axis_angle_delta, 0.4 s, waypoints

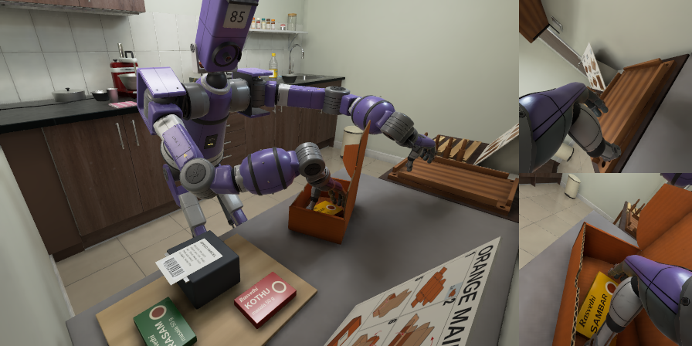R 532 109 781, 0 -2 -100, 0 100 -2, 96, tips 15 -21 118, 21 114 121, 4 115 120, -13 115 117. L 638 481 871, -9 36 -93, -34 -89 -31, 63, tips 15 -8 124, 21 -86 126, 4 -86 125, -12 -86 122. Base. Camera 959 -481 1238, -71 56 -43, 62 78 0

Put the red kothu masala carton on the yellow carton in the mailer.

right position: -0.4 -0.2 5.1; thumb: 0.0 0.0 0.0; index: 0.0 0.4 -0.3; middle: 0.0 0.0 0.0; ring: 0.0 -0.1 0.1
left gripper: 6.3; thumb: 0.0 0.0 0.0; index: 0.0 -0.1 0.0; middle: 0.0 0.0 0.0; ring: 0.0 0.0 0.0
base: 0.0 0.0 0.0
